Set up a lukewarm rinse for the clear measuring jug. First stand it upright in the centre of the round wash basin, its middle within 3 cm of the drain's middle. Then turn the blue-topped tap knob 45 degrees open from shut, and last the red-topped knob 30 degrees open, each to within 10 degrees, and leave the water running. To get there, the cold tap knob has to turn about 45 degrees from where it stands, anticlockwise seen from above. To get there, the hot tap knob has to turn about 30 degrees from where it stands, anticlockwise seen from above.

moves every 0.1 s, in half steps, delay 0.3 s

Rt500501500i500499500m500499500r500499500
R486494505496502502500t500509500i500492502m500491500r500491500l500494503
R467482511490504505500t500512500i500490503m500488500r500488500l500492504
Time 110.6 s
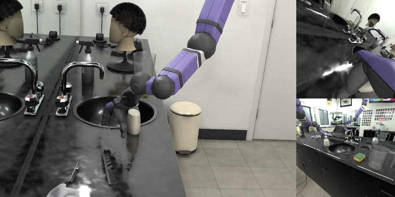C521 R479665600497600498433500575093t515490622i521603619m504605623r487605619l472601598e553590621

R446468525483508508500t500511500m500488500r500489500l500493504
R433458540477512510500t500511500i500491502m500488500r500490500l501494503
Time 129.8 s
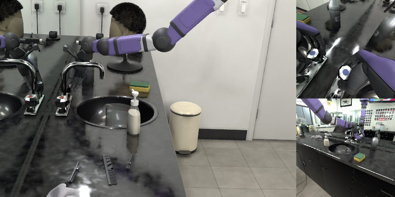C521 R418666700465583456481539590044t515518622i521577623m504578623r487571620l473572608e523599675

R496498504498468500500
R496498504498468500500
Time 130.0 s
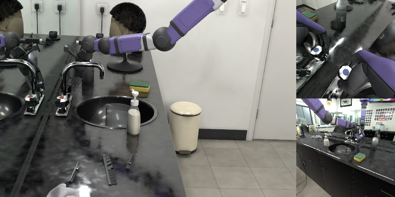C521 R418666700470583453470539587043t515518622i522576623m503578623r487569619l473572608e523599677

R496498504498468500500
R494498505498468498500
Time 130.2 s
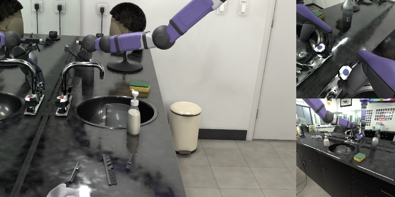C521 R418666700476583449460540583044t515518622i522576623m503578624r487569619l473572608e522597680

R494498505498470498500
R496498504498482500500
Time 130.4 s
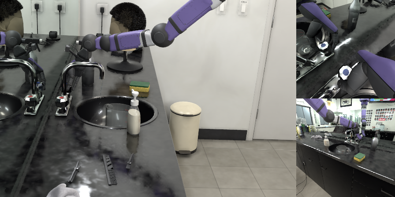C521 R418666699482583447451539578043t515518622i522576623m503578624r487570620l473572608e521595683

R498498504498494500500
hold
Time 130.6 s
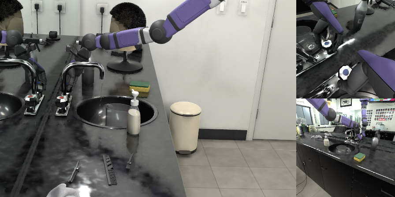C521 R418667699488583445442539571043t515518622i522576623m503577624r487570620l473572608e518592686

hold
hold
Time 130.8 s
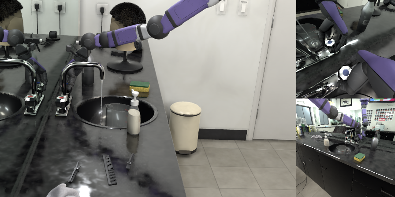C521 R418667699493583444437539567043t515518622i522575623m503577624r488569620l473572608e516589688

Rt502526492i499487498m501490497r500500499
R498496504t500503500i500499500m500499500r500500499
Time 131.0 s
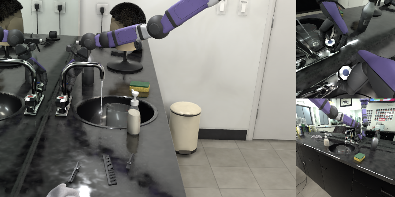C521 R418667699493583444436539566043t515518622i522575623m503577624r488569620l473572608e516589688

Rt500499500i500501500m500501500r500501500l500502500
R498494504t500498500i500503500m500503500r500503501l500503500
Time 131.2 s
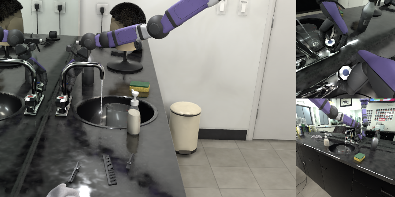C521 R418667699493583444436539566043t515518622i522575623m503577624r488569620l473572608e516589688

Rt500498499i500504500m500504500r500504501l500504500
R498492502t500494499i500507500m500506499r500510500l500509498
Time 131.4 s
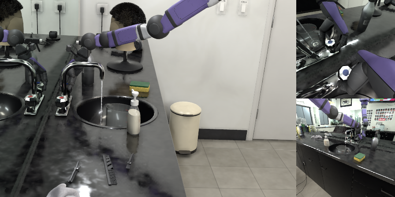C521 R418666699493583444436539566045t515516622i522576623m503578624r487570619l473572608e516589688

R500480504t500489499i500512499m500510499r500515500l500514497
R501466508t500492500i499508500m501507500r500514499
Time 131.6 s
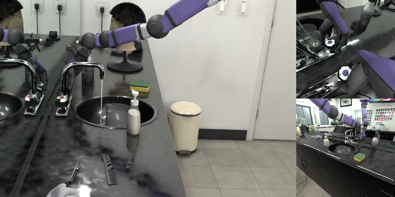C521 R418666700493582444437540566049t515514622i522578623m503579624r487571620l473574608e516589688

R505456510502506502500t500498500m501503500l500507498
R511454509506514503500
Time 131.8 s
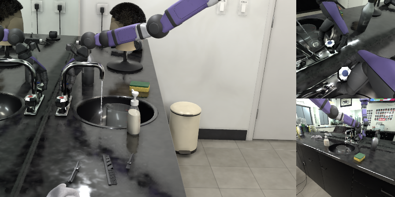C521 R417665700493582444437540566055t515512622i522581623m503583624r487576620l473577607e516589688

R535468511510520505500t500502500i500499500
R555478513513524509500
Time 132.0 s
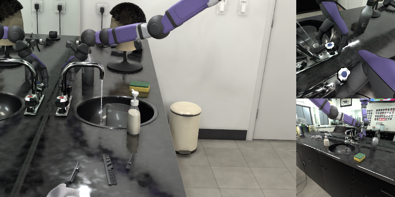C521 R417663701493582444437540566067t515506621i522587623m503588623r487584620l473585606e517590689

R581490511511526509500
R597494507511526507500
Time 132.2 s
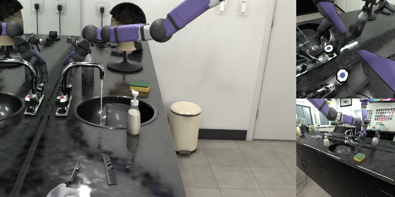C521 R418657702489584446439537570069t515505622i521589623m504589623r487589619l473589604e521594687

R610496500509526505500
R614498490507524505500
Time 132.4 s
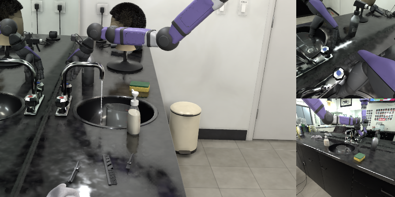C521 R424654704482586451445532577067t515506622i521588623m504589623r487589619l473589604e529602682

R610502478505522506500
R605508464504520504500
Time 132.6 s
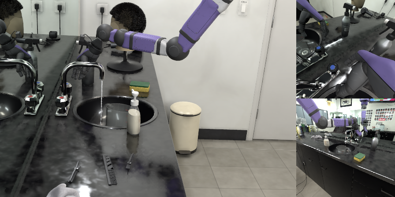C521 R433653705475587457452528583067t515506622i521588623m504589623r487589619l473589604e540610677

R591514444502520504500
R576522425502520504500
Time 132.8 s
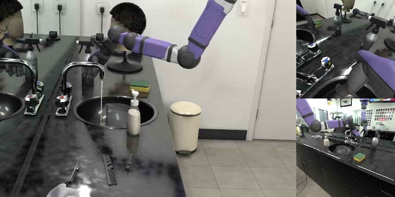C521 R445653705470587461459525588067t515506622i521588623m504589623r487589619l473589604e551616671

R552526411502518504500
R531528399505516506500
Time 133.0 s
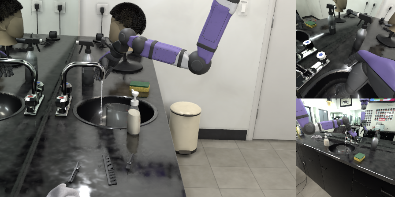C521 R456653701465587465465523591067t515506622i521588623m504589623r487589619l473589604e561619666

R507526395505514510500
R489524395505514512500
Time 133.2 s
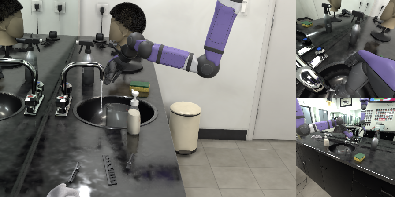C521 R464655694461586468471521593067t515506622i521588623m504589623r487589619l473589604e569620662

R461514403507512513500
R438506413509512513500
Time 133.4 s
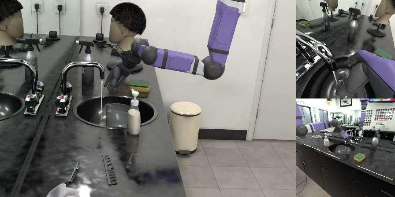C521 R467657684457586472477520595067t515506622i521588623m504589623r487589619l473589604e572621660

R418496435511512509500
R404488458510512505500
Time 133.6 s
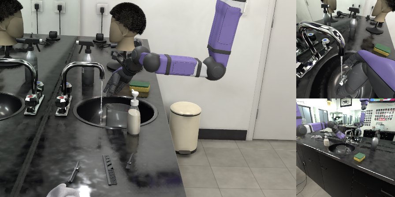C521 R466660673451584476481517597067t515506622i521588623m504589623r487589619l473589604e572621658

R400480477508512503500
R405476490508512501500
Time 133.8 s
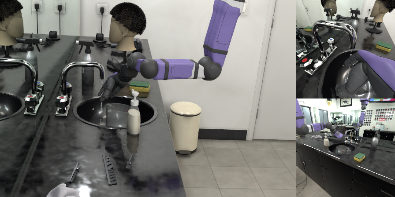C521 R460660663446582481484513598067t515506622i521588623m504589623r487589619l473589604e566620654

R413474498508512499500
R426474501506510497500
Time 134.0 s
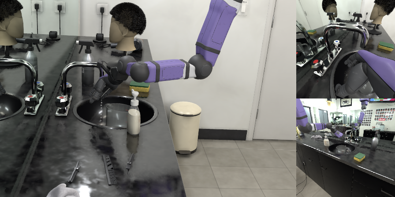C521 R450659658443581487489508599067t515506622i521588623m504589623r487589619l473589604e555617649

R444480501506508497500
R458484502504506498500
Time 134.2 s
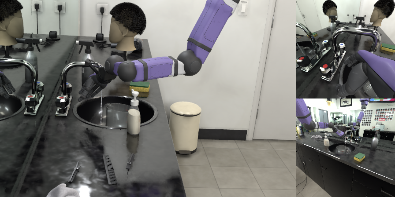C521 R442658657443581490492506599067t515506622i521588623m504589623r487589619l473589604e544612644

R472488501502504500500
hold
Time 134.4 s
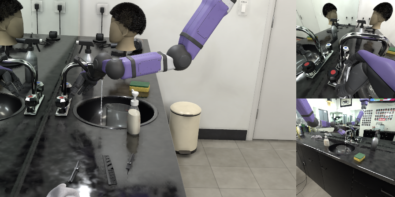C521 R431654657443582496497503600067t515506622i521588623m504589623r487589619l473589604e534606641

hold
hold
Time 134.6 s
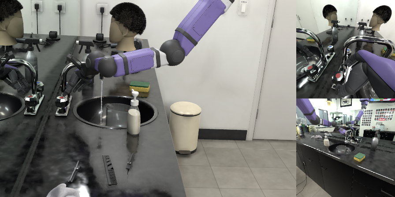C521 R426652658443582498499502600067t515506622i521588623m504589623r487589619l473589604e528602639

R500504498
R498522496
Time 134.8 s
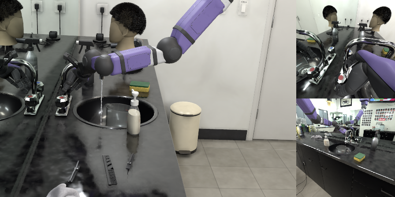C521 R425652658443582499500501600067t515506622i521588623m504589623r487589619l473589604e527600638

R493538495502500500500
R490550495
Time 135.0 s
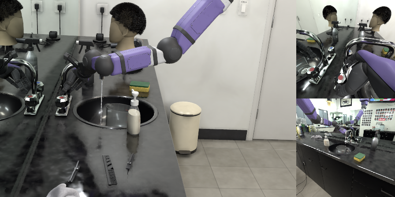C521 R425652658443582499500501600067t515506622i521588623m504589623r487589619l473589604e527600638

R488552495
R490546499
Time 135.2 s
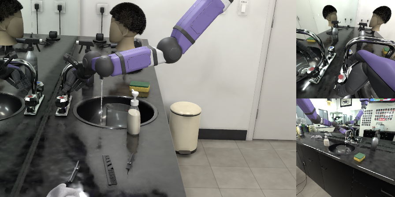C521 R424653657443582499500501600067t515506622i521588623m504589623r487589619l473589604e526600638

R492534499
R494518499
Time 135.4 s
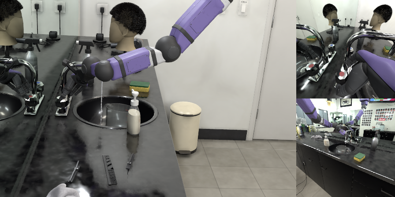C521 R423659657443582500500500600067t515506622i521588623m504589623r487589619l473589604e525598637

hold
hold
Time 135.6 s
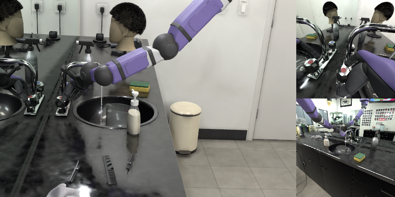C521 R422664657443582500500500600067t515506622i521588623m504589623r487589619l473589604e522596637

hold
Rt500503500i500494500m500496499r500494500l500497501
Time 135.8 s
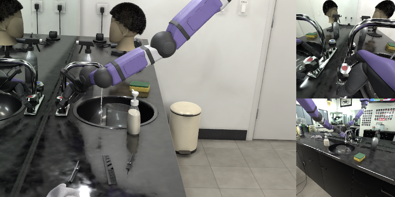C521 R422666656443582500500500600067t515506622i521588623m504589623r487589619l473589604e521594636

Rt500511500i500486500m500488499r500487500l500489503
Ri500487500m500488500r500487500
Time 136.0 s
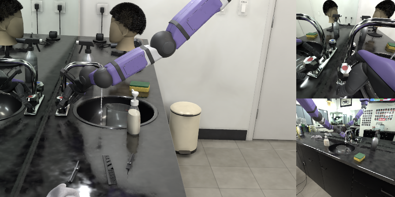C521 R422666656443582500500501600067t515506622i521588623m504589623r487589619l473589604e520594636

Rt500508500i500495500m500488500r500488500l500489502
R500500498t500505500i500502500m500501500r500490500l500490501
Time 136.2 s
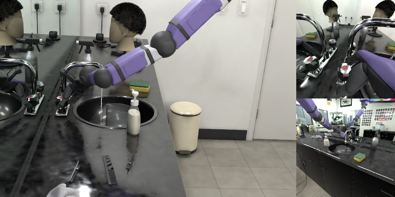C521 R422666656443582500500501600065t515507622i521587623m504588623r487588619l473589604e520594637

Rt500505500m500503500r500496500l500495501
Rt500501500i500495500m500496500r500501500l500499500
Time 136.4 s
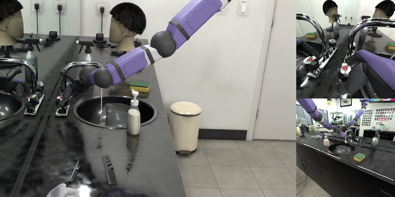C521 R422666657443582500500500600049t515515622i521579623m504579623r487578619l473580607e520594637

Rt501517496i499482499m500487498r500502500l500502500
Rt503532488i499474496m500483496
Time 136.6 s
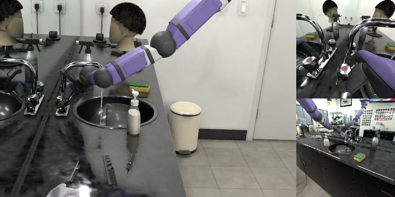C521 R422666657443582500500500600046t515518622i521579623m504578623r487572619l472574608e521595637

Rt504538484i499474495m500484496
R500500496502498500500t505540482i499470493m501479495r500498500l500498500
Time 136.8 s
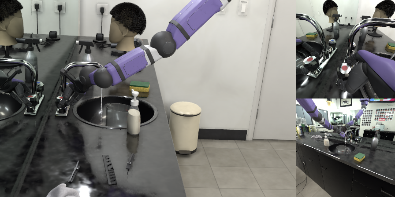C521 R422666657443582500500500600046t515519622i521580623m504580623r487571619l472573608e521595637

R500500498502488502500t505542481r500494500l500494500
R498500500500478502500
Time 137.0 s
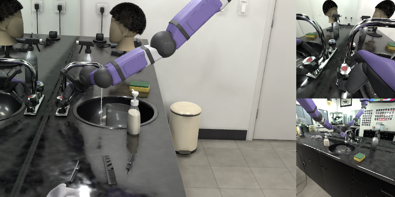C521 R422666657443582500500500600042t515520622i521577623m504577623r487572619l472574608e521595637

R498500500500470502500m501480494
R498500500500468500500t504542480r501494499
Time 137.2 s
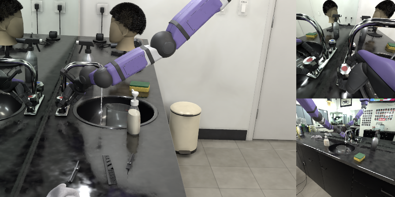C521 R422666657443582500500500600041t515520622i521577623m503577623r487572619l472573608e521595637

R498500500500468500500
R498500500500468500500
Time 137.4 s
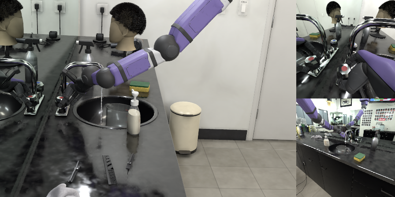C521 R422666657443582496493500600041t516520622i521576623m504576624r487568619l472569608e525599639

R498500498500468502500t503542481
R496500498500468502500
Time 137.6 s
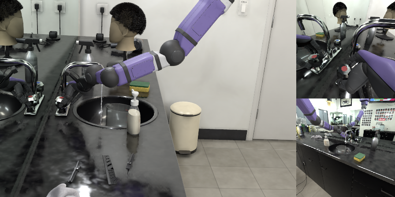C521 R422666657444582490481499598041t516520622i521576623m503576624r487567619l472568608e531605643

R496500498500470500500t502541482i499472494m501482495r500496499
R498498498498472500500
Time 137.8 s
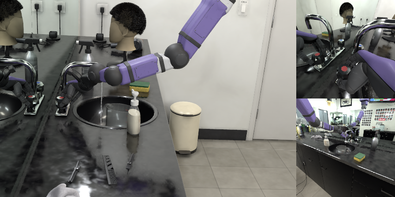C521 R422666657446582484470499596041t517520622i521576623m503576624r488566619l472568608e536608647

R498500498498482500500t502540483i500473494r500497499
R498500496t502539484i500474494m501483495
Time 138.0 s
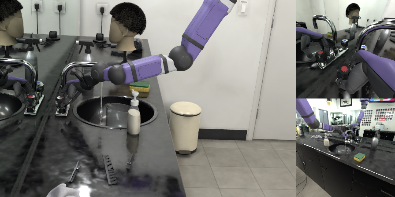C521 R422666657447582478460499592041t517519622i521576623m503575624r488566619l472568608e540611650

Rt501537484
Rt501536485i499476494
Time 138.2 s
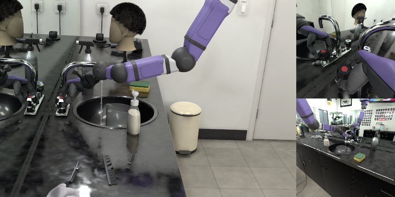C521 R422666657450582473451499587041t516520622i520576623m503576624r487566619l472568608e542612653

hold
Rt502539484i499475495
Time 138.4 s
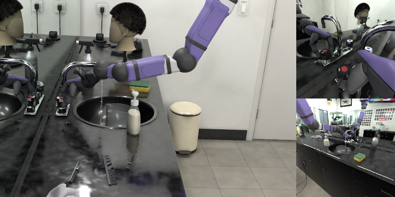C521 R422666657451582471449499586041t516519622i521576623m503575624r487566619l472568608e543613654

Rt503543481i499473494m502482495r501496499
Rt502538485i500476495m502484495r501497499
